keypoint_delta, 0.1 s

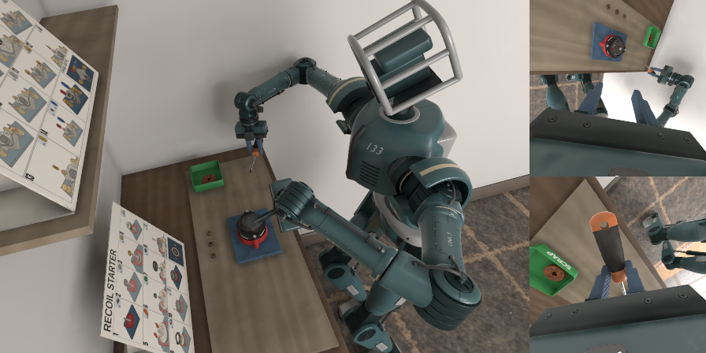R -119 885 1129, 6 100 -7, 98 -7 -17, 27. L -30 687 643, -18 76 63, -18 -65 74, 52. Base. Camera 1030, -6 67 74, 100 10 0

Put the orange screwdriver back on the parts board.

R504539525512497502461504525 L500500500
